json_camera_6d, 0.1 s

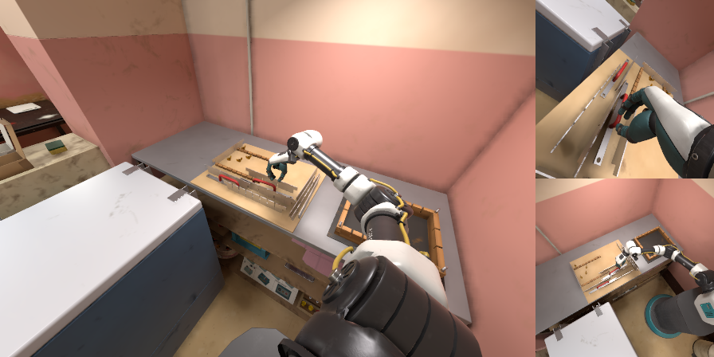R 36 -2 810, -5 78 62, -88 -32 34, 15, tips 15 32 124, 24 63 125, 6 61 125, -10 40 66, -21 39 60. Base. Head -45 38. Camera 630, 2 -77 -64
{"arm": {"position": [0.036, -0.002, 0.810], "rotation": [-0.470, 0.530, -0.706, -0.881, -0.323, 0.344], "gripper": 0.015, "thumb": [0.015, 0.032, 0.124], "index": [0.024, 0.063, 0.125], "middle": [0.006, 0.061, 0.125], "ring": [-0.010, 0.040, 0.066], "little": [-0.021, 0.039, 0.060]}, "base": [0.000, 0.000, 0.000], "head": [-0.794, 0.665]}

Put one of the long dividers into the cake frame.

{"arm": {"position": [0.025, 0.000, 0.807], "rotation": [-0.616, 0.467, -0.635, -0.786, -0.414, 0.458], "gripper": 0.010, "thumb": [0.015, 0.035, 0.123], "index": [0.024, 0.061, 0.125], "middle": [0.006, 0.060, 0.125], "ring": [-0.010, 0.040, 0.066], "little": [-0.021, 0.039, 0.059]}, "base": [0.000, 0.000, 0.000], "head": [-0.793, 0.665]}
